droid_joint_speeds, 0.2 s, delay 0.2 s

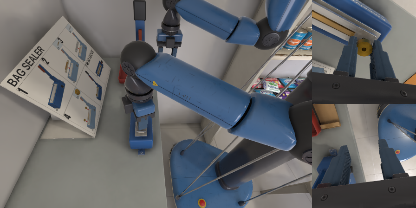R joints 23 -15 120 0 -105 -113, 319 -317 146, 0 0 -100, -100 1 0, 46. L joints -33 10 88 0 -98 52, 432 -11 117, 0 0 -100, -32 95 0, 24. Torso joints 820. Base. Camera 423 259 518, -8 -65 -76, -100 7 5

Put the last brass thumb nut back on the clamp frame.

[0.00, 0.00, 0.00, 0.00, 0.00, 0.00, 0.51, 0.00, 0.00, -0.07, 0.00, 0.07, 0.00, 1.00, 0.000, 0.000, 0.000, 0.00]
